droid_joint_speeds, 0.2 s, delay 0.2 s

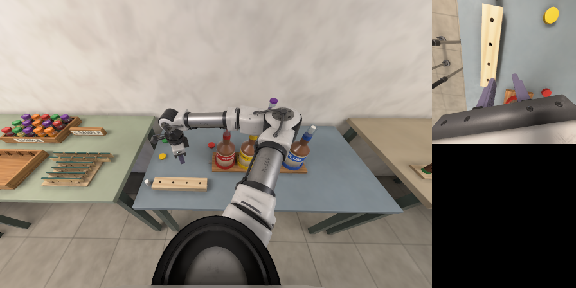R joints 35 98 -98 115 -86 80 -31, 656 163 915, 0 0 -100, 94 34 0, 35. Torso joints 673. Base. Head 0 48. Camera 249 0 1463, 67 0 -74, 0 -100 0

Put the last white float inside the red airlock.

[-0.57, -0.17, -0.19, -0.25, -0.19, -0.10, 0.55, 0.65, 0.000, 0.000, 0.000, 0.00, 0.00, 0.00]
